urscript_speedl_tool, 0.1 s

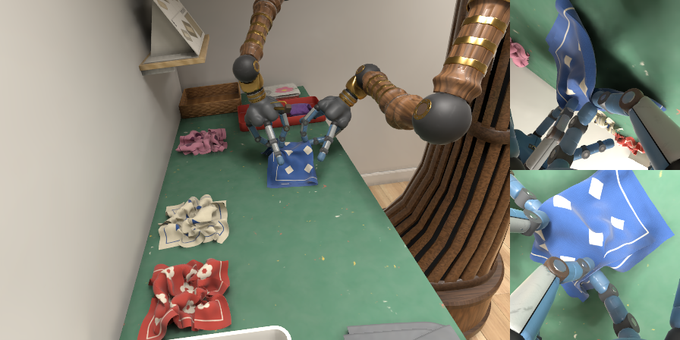R 17 551 1047, 26 97 2, -96 26 -8, 0, tips 0 -14 181, 146 0 157, 0 3 171, -146 0 157. L 126 552 1055, -71 71 -6, 70 71 6, 0, tips 0 8 177, 146 0 157, 0 -9 172, -146 0 157. Base. Camera 644, -5 52 85, 99 10 0

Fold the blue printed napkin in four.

speedl(in_tool([0.023, -0.017, -0.080, 0.00, 0.00, 0.00]), a=5) # right
rq_move(255) # right
set_thumb([0.000, 0.000, 0.000]) # right
set_index([0.000, 0.000, 0.000]) # right
set_middle([0.000, 0.000, 0.000]) # right
set_ring([0.000, 0.000, 0.000]) # right
speedl(in_tool([-0.012, -0.061, -0.058, 0.00, 0.00, 0.00]), a=5) # left
rq_move(255) # left
set_thumb([0.000, 0.000, 0.000]) # left
set_index([0.000, 0.000, 0.000]) # left
set_middle([0.000, 0.000, 0.000]) # left
set_ring([0.000, 0.000, 0.000]) # left
set_base([0.000, 0.000, 0.00])
